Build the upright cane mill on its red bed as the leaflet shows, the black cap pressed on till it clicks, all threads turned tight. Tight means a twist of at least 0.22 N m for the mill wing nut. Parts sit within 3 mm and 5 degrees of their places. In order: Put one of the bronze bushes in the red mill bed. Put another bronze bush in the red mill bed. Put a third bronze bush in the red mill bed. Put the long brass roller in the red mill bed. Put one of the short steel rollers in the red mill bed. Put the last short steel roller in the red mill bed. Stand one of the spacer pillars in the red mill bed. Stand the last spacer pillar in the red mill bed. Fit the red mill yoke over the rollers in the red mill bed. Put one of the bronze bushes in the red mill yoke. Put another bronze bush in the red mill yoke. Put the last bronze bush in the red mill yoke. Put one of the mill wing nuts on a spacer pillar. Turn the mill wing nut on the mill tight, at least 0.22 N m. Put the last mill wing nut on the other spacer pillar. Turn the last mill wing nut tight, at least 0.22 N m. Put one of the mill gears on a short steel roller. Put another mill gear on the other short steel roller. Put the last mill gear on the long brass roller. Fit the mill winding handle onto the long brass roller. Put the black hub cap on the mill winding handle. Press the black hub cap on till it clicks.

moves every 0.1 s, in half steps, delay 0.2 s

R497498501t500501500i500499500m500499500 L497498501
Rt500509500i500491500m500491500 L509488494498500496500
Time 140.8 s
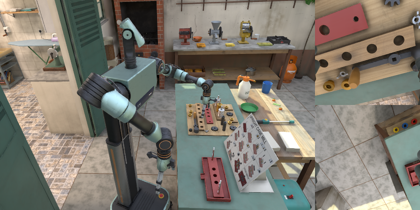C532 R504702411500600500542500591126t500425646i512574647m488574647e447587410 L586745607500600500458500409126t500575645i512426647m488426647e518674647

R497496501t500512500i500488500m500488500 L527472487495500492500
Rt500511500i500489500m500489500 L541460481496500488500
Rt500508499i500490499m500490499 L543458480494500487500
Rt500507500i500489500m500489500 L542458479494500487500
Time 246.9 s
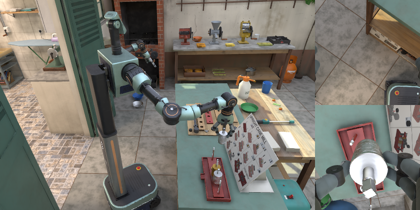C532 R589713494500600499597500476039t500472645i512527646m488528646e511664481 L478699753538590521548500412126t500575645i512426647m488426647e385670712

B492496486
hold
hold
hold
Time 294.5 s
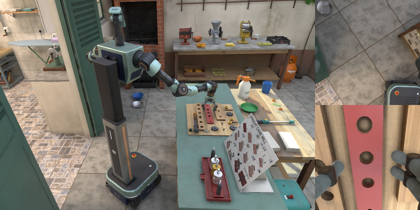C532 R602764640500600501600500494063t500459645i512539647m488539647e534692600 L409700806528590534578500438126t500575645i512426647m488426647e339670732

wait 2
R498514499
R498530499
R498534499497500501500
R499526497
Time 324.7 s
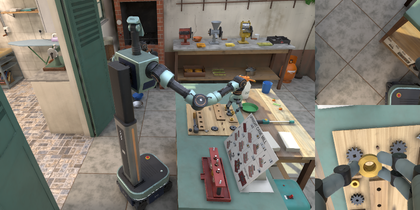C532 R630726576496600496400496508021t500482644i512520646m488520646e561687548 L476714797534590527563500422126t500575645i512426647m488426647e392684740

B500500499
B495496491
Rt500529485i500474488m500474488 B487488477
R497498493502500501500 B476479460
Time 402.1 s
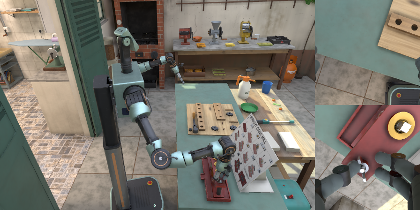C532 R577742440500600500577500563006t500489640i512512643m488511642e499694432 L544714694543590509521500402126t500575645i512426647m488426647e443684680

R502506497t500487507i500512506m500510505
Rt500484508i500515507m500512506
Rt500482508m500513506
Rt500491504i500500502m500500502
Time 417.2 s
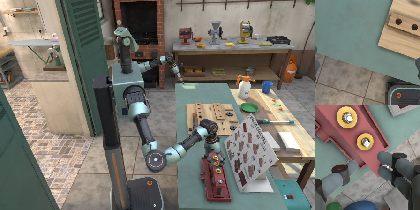C532 R574729457522596484578472444026t500478646i512521647m488521647e494694431 L543714694543590510522500402126t500575645i512426647m488426647e441684681

B509541551
B510548561
B510555570
B510558574
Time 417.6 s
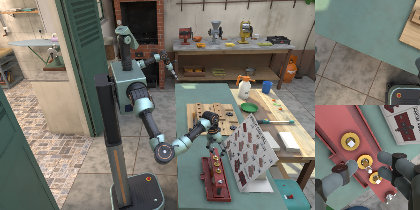C532 R582729482524596486583472452026t500478646i512521647m488521647e505694448 L527714715542590514532500405126t500575645i512426647m488426647e428684692

B510562579
B511563581
B510562580
B510558575
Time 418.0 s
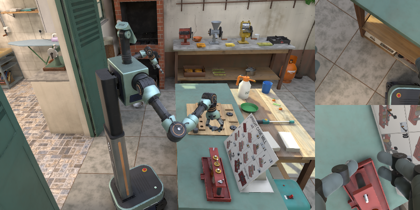C532 R590729546526596492592472473026t500478646i512521647m488521647e525694500 L482714760537590523553500416126t500575645i512426647m488426647e386684715

B509554568
B509547560
B508540551
B506530539
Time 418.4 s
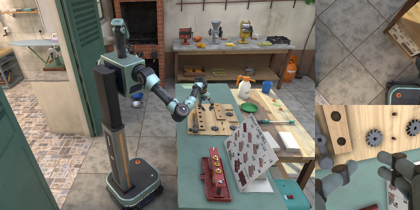C532 R584729604528596497596472494026t500478646i512521647m488521647e531694541 L433715789532590530570499429126t500575645i512426647m488426647e351683724

B504519525
B502508512
hold
hold
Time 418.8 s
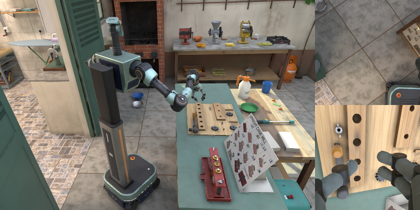C532 R577729629528596500596472503026t500478646i512521647m488521647e530694557 L409715799529590533577499436126t500575645i512426647m488426647e337684725

hold
hold
hold
hold
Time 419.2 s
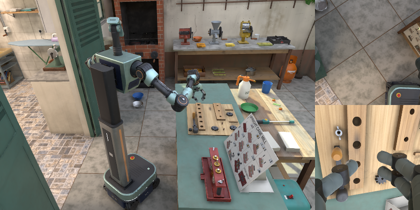C532 R578729628528596500596472503026t500478646i512521647m488521647e531694558 L409714797528590534577500436126t500575645i512426647m488426647e337684725

hold
hold
R496514507
R491532518
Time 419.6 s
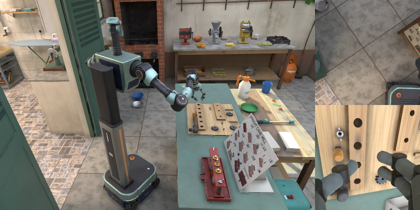C532 R577729629528596500596472503026t500478646i512521647m488521647e531694558 L408714799528590533577499436126t500575645i512426647m488426647e337684725

R489558521
R491574514500498500500
R494586506
R496586502
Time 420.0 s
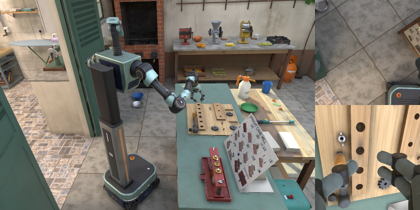C532 R576738633528596500596472503026t500478646i512521647m488521647e524705565 L408714798528590534577500436126t500575645i512426647m488426647e337684725

R498574499
R498560499
R498536499
hold
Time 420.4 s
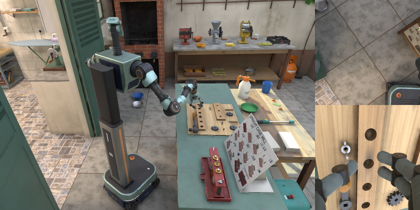C532 R575753633527596501596473504026t500478646i512521647m488521647e517711567 L408714798528590534577500436126t500575645i512426647m488426647e337684725

hold
hold
hold
hold
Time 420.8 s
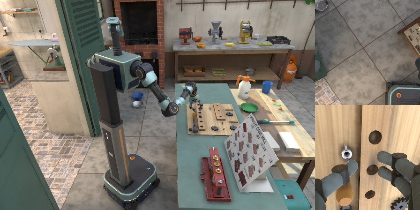C532 R575758634528596501596472504026t500478646i512521647m488521647e515713568 L408714798528590534577500436126t500575645i512426647m488426647e337684725

R501498498
hold
R501496498
hold
R500498500
hold
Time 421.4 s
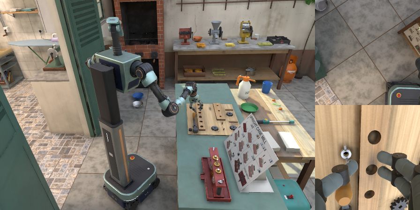C532 R576757634528596501596472504026t500478646i512521647m488521647e515713568 L408714798528590534577500436126t500575645i512426647m488426647e337684725

R498508499502500501500
R498522496
R498530496
R499530497
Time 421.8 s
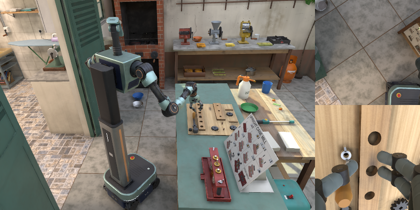C532 R576760634527596501596473504026t500478646i512521647m488521647e515714568 L408714798528590534577500436126t500575645i512426647m488426647e337684725

R498526499
R498522499
R498514499
hold
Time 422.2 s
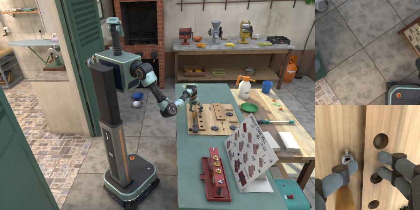C532 R576765634527596501596473504026t500478646i512521647m488521647e512716569 L408714798528590534577500436126t500575645i512426647m488426647e337684725

hold
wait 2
R499500497501498498500
R499502497
R499502497
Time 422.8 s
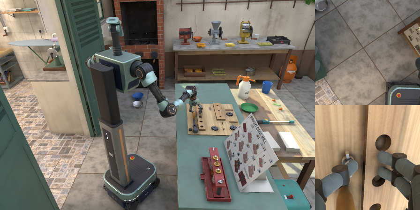C532 R575766634527596502596473504026t500478646i512521647m488521647e512716569 L408714798528590534577500436126t500575645i512426647m488426647e337684725

R498502496t500499500
R494502498
R487502499
R479500499
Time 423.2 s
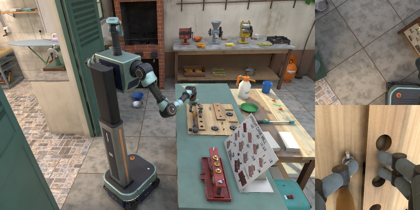C532 R575767634528596502596472505025t500479645i512521647m488521647e511716569 L408714798528590534577500436126t500575645i512426647m488426647e337684725

R474500500t500497501
R472500499t500496501
R477500499
Rt500495501
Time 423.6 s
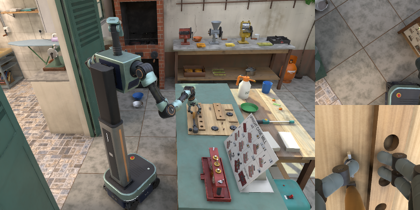C532 R572767634528596502596472505024t500480645i512521647m488521647e509717568 L408714798528590534577500436126t500575645i512426647m488426647e337684725

hold
hold
R499486497497502501500t500496501
R499474497498502503500
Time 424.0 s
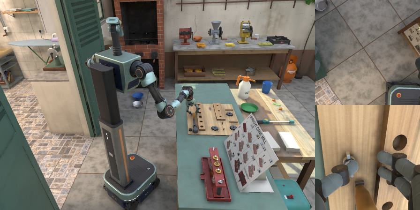C532 R569767634528596502596472505026t500479645i512521647m488521647e508718567 L408714798528590534577500436126t500575645i512426647m488426647e337684725

R496476500498500511500t500499500
R489488498500500519500t500502500
R483496497500500526500
R482498495498500529500
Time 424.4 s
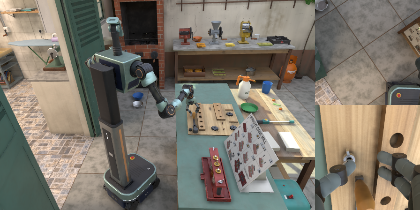C532 R568763634523597501597477505029t500475646i512521647m488521647e511716568 L408714798528590534577500436126t500575645i512426647m488426647e337684725

R482500498499498528500
R487500499499498523500
R492498497499500513500
hold
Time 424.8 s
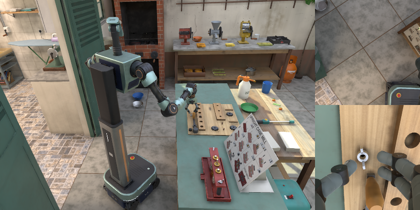C532 R564763634506600500600494505027t500477646i512521647m488521647e514715570 L408714798528590534577500436126t500575645i512426647m488426647e337684725

hold
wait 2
R499500497
R499502497
hold
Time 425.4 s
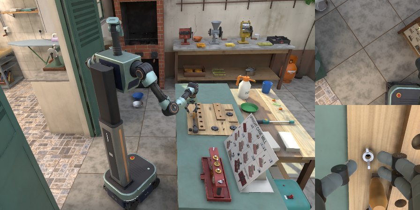C532 R563763634500600499600500505027t500477646i512521647m488521647e515714571 L408714798528590534577500436126t500575645i512426647m488426647e337684725

hold
hold
R497516498502496501500
R495532497503494499500
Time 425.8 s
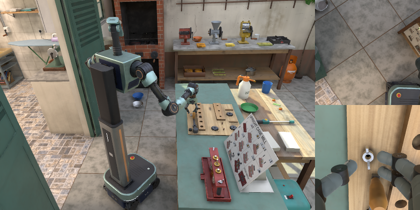C532 R563764634500600499600500505027t500477646i512521647m488521647e515714571 L408714798528590534577500436126t500575645i512426647m488426647e337684725

R495536497503494499500
R497528498
R498516499
hold
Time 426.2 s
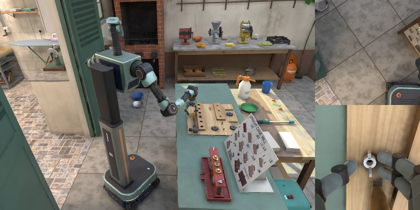C532 R563770634500600501600500509027t500477646i512521647m488521647e513716571 L408714798528590534577500436126t500575645i512426647m488426647e337684725

hold
Rt500506500i500495500m500495500
hold
Ri500495500
Rt500506500i500495500m500495500
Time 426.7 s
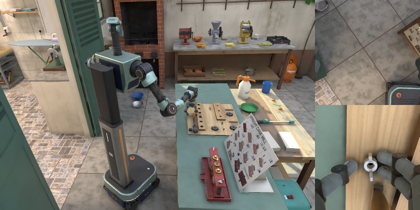C532 R563771634500600501600500509023t500479646i512519647m488520647e512716572 L408714798528590534577500436126t500575645i512426647m488426647e337684725

Rt500506500i500495500m500495500
Ri500495500m500495500
Rt500506500i500495500m500495500
Rt500503499i500498499m500498499
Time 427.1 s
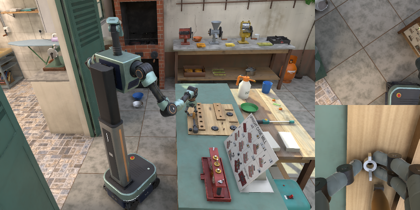C532 R563771634500600501600500509011t500486646i512514647m488514647e512716572 L408714798528590534577500436126t500575645i512426647m488426647e337684725

Rt500508496i500495497m500495497
Rt500512494i500491496m500491496
Rt500513494i500490496m500490496
hold
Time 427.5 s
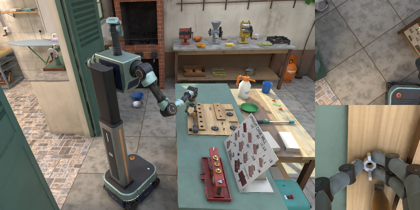C532 R563771634500600501600500508009t500487646i512512646m488513646e512716572 L408714798528590534577500436126t500575645i512426647m488426647e337684725

hold
R501470498500488500500m500490496
R502440497500472500500t500510496i500493497m500491497
R509412494502446501500t500508497i500494498m500493498
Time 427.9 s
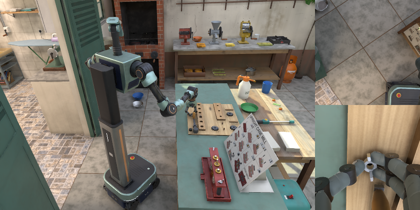C532 R563771634500600501600500509007t500488645i512511646m488513646e513716571 L408714798528590534577500436126t500575645i512426647m488426647e337684725

R516398489501422503500
R533392481501410503500t500509496m500492497
R549396474501406503500t500510495i500493497m500491496
R567412464503406502500t500511495i500492497m500490496
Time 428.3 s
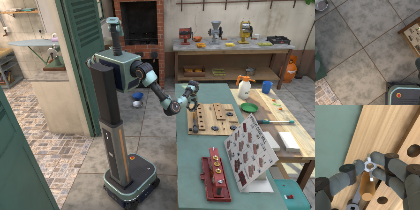C532 R564755633499600501590500543008t500488645i512512646m488513647e520710568 L408714798528590534577500436126t500575645i512426647m488426647e337684725

R580430459503406502500t500512495i500491496
R586452453502410501500m500490496
R585468454502416501500
R575482460502430501500
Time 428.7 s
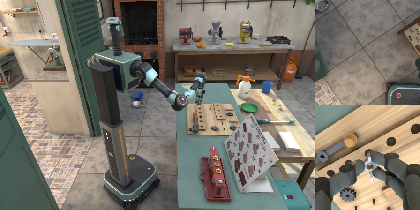C532 R578736626497600501544500590007t500488645i512511646m488513646e532696564 L408714798528590534577500436126t500575645i512426647m488426647e337684725

R558492468503446499500
R533498481501466498500
R511498490t500510496i500493498
Rt500508497i500495498m500493497
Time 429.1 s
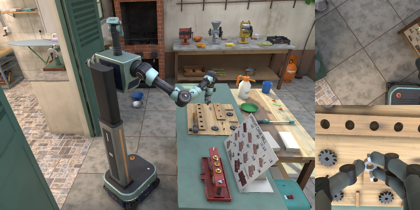C532 R595732618495600501491498600007t500488645i512511646m488513646e537690567 L408714798528590534577500436126t500575645i512426647m488426647e337684725

hold
hold
R498498499
hold
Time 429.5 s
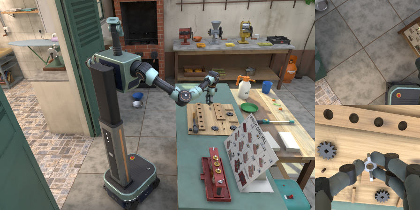C532 R595732617496600501488499599008t500488645i512512646m488513646e537690567 L408714798528590534577500436126t500575645i512426647m488426647e337684725

hold
R498496499
hold
hold
hold
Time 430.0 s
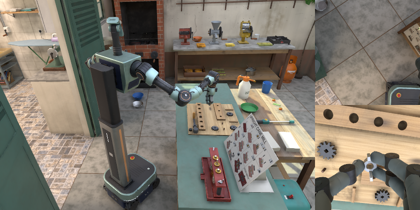C532 R595732618496600501488499599008t500488645i512512646m488513646e538690567 L408714798528590534577500436126t500575645i512426647m488426647e337684725

B499498498
B495491488
B488481472
R501500491502500501500 B480470455
B474461442
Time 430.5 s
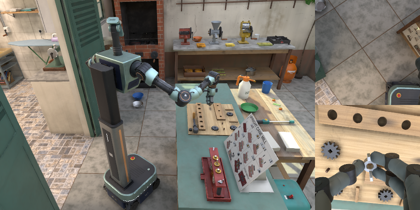C532 R596731609496600500492500600008t500488645i512512646m488513646e537690559 L415715796530590532575499433126t500575645i512426647m488426647e342684724

B469454433
B468452430
B468453429
B472458436
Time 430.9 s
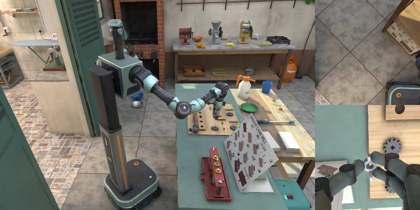C532 R598732552496600502510499599008t500488645i512512646m488513646e530690516 L455714770535590527561500421126t500575645i512426647m488426647e368683715

B476464445
B482474460
B489484474
hold
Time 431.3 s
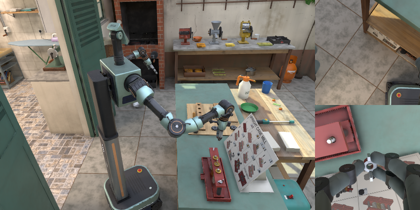C532 R590732506496600503526498596008t500488645i512512646m488513646e517690482 L484714743538590521548500412126t500575645i512426647m488426647e390684703

R497496508
hold
hold
hold
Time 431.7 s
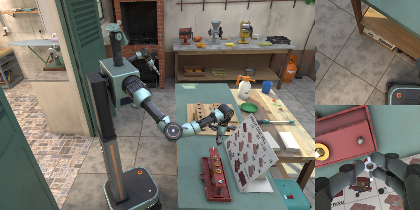C532 R588732503496600502528499596008t500488645i512512646m488513646e516690479 L486715742539590520546500411126t500575645i512426647m488426647e393684702

hold
hold
hold
hold
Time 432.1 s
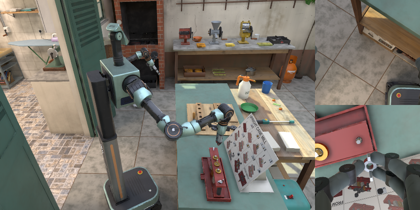C532 R588732502496600503528498596008t500488645i512512646m488513646e516690479 L486714741539590520546500411126t500575645i512426647m488426647e392684702

hold
R474502493500502500500
R453510485
R455518486501502498500t500509496i500494498m500492497
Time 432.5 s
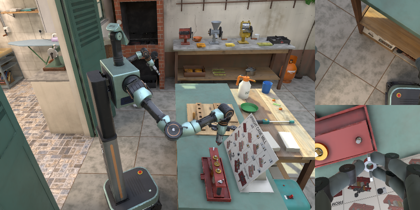C532 R588732503496600503528498596008t500488645i512512646m488513646e516690479 L486714742539590520546500411126t500575645i512426647m488426647e392684702

R472524492
R489518498
hold
hold
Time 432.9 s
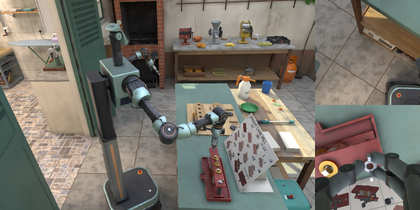C532 R581736500497600503529498596007t500488645i512512646m488513646e509685469 L486714741539590520546500411126t500575645i512426647m488426647e392684702

hold
hold
hold
R495498497
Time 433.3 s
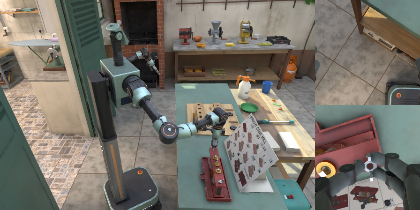C532 R581737500497600503529498596007t500488645i512512646m488513646e509685469 L486714742539590520546500411126t500575645i512426647m488426647e392684702

hold
R497498498
hold
hold
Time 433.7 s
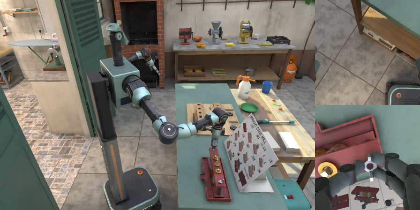C532 R581737500497600503529498596007t500488645i512512646m488513646e509685469 L486714742539590520546500411126t500575645i512426647m488426647e392684702

R497500498
R497504498502500501500
R498508499
R497508501
R497508501
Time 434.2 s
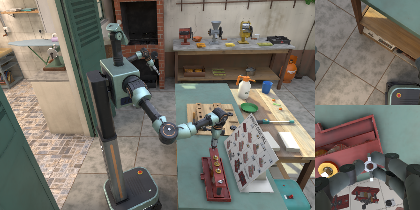C532 R581737500497600503529498596007t500488645i512512646m488513646e509685469 L486714742539590520546500411126t500575645i512426647m488426647e392684702

R498508499
R498510499
R497512498t500510496i500492497m500491497
R497510498t500511495i500491496m500490496
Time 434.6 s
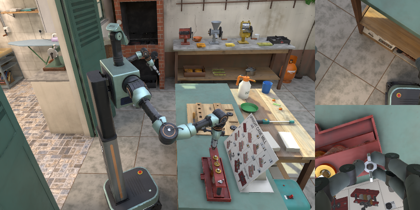C532 R581739500497600504529498596007t500488645i512512646m488513646e508687470 L486714742539590520546500411126t500575645i512426647m488426647e392684702

R497508498
R497506498m500489496
Rt500511495i500492497
hold
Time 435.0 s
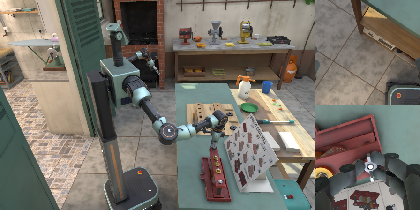C532 R581742500497600504529497596007t500489645i512511646m488514646e508688470 L486714742539590520546500411126t500575645i512426647m488426647e392684702

hold
Rt500508497i500494498m500492497
Rt500503499i500498499m500497499
Rt500499500i500501500m500501500
Rt500498500i500502500m500502500
Rt500497500i500503500m500503500
Rt500496500i500504500m500504500
